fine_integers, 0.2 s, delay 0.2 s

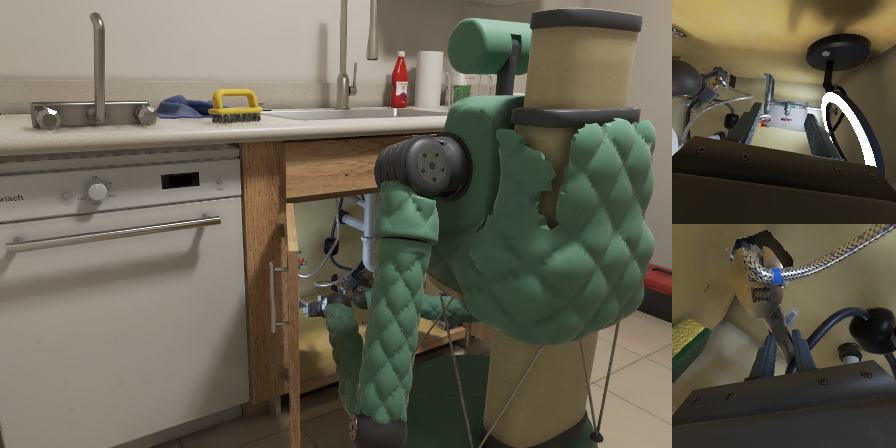R 881 -159 111, 91 -41 3, 32 75 57, 23. L 592 194 162, 88 -14 -45, 20 98 9, 60. Base. Camera -734 932 906, 82 -50 -28, -52 -85 1
88059,-15909,11142,7637,13428,1474,2350,59184,19362,16229,2655,20234,-306,6037,0,0,0

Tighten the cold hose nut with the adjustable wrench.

87804,-16347,11006,7341,13688,556,0,59198,19352,16224,2664,20239,-292,6037,-4,0,-6
